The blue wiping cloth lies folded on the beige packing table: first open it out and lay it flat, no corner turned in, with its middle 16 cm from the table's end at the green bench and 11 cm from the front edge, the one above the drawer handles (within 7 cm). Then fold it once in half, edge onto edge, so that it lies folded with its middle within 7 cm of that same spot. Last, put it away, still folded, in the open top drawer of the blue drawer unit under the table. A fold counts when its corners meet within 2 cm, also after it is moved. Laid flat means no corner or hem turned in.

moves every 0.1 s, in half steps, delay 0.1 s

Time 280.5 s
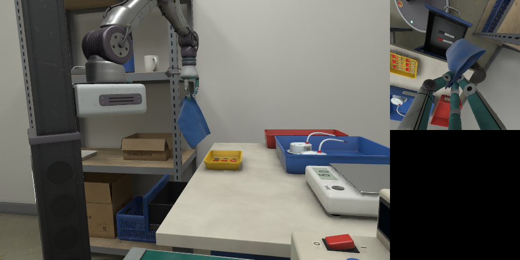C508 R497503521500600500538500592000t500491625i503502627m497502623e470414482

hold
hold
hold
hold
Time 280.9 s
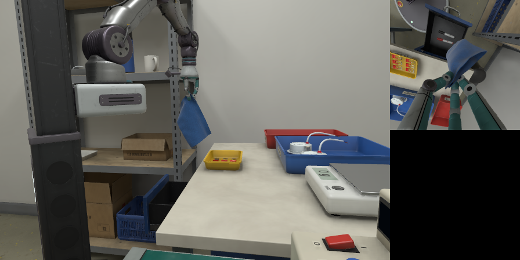C508 R497503521500600500538500592000t500491625i503502627m497502623e470414482

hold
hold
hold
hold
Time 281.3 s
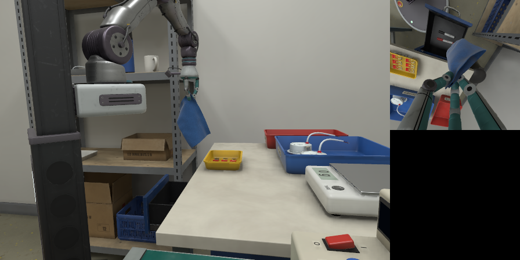C508 R497503521500600500538500592000t500491625i503502627m497502623e470414482

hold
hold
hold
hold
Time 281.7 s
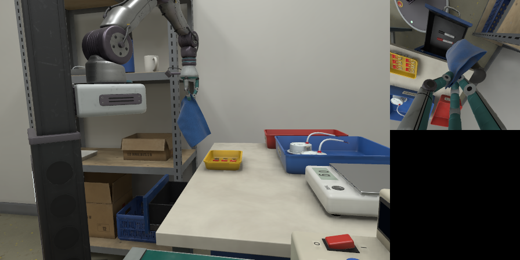C508 R497503521500600500538500592000t500491625i503502627m497502623e470414482

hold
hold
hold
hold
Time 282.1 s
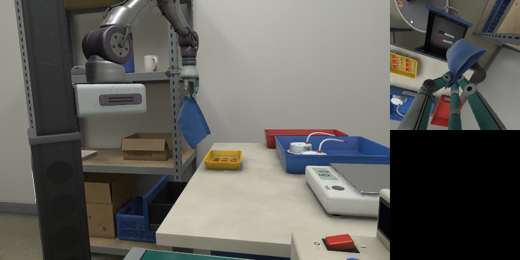C508 R497503521500600500538500592000t500491625i503502627m497502623e470414482

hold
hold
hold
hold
R500520520504504498500
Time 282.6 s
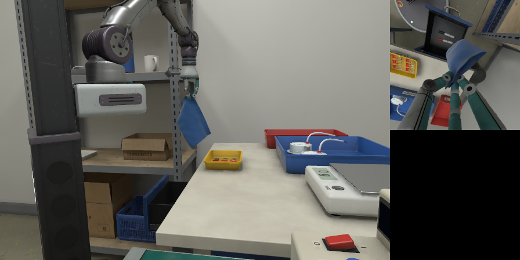C508 R497503521500600500538500592000t500491625i503502627m497502623e470414482

R498542542508510496500
R496558562512514494500
R498566568514516494500
R498572570516516494500
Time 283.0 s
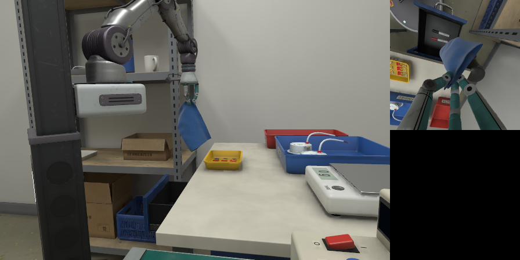C508 R496511529503600504543495590000t500491625i503502627m497502623e471419488

R498578564518516494500
R498584552518514494500
R498592540516510494500
R500598524514506496500
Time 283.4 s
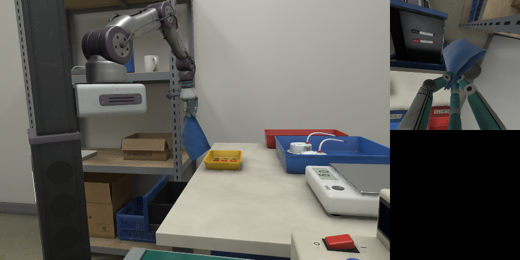C508 R497527542508599514552484584000t500491625i503502627m497502623e472432497

R502602510514504494500
R502604502512504494500
R502604498512502496500
R502602498512502496500t500536471
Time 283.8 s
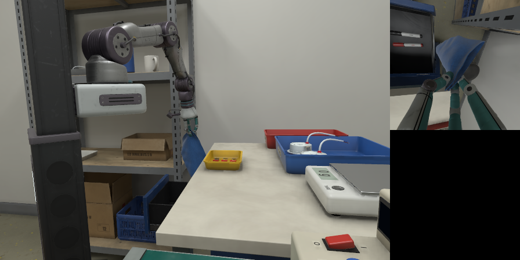C508 R497547546512597522555476580000t500491625i503502627m497502623e474447502

R504602498512502494500
R504596492510502496500
R502590484508502496500
R502578476
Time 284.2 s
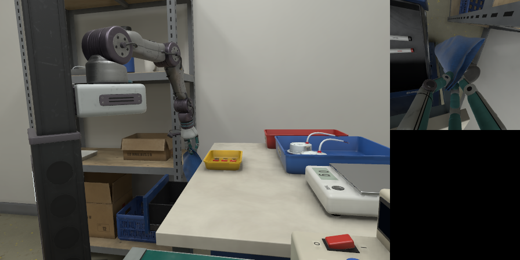C508 R498568546515595528555469577000t500491625i503501627m497502623e475465504

R502568470502500498500
R502556464
R500550462500500498500
R498540456
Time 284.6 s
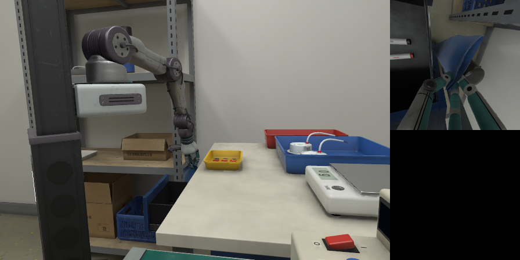C508 R498583541517594529555466577000t500491625i503501627m497502623e476478503

R498528454496498500500
R498518452494498500500
R496512452494496500500
R496508452494496500500
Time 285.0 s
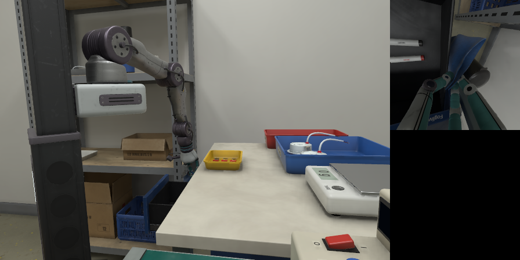C508 R497590533517595527554468578000t500491625i503502627m497502623e478482501

R496506452492496502500
R494506450492496502500
R494506450492494502500
R496504454492494502500
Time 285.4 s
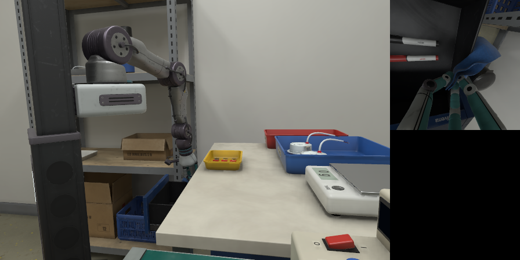C508 R495592523515596523552472581000t500491625i503502627m497502623e480481500

R496504458492494502500
R498502472494496502500
hold
hold
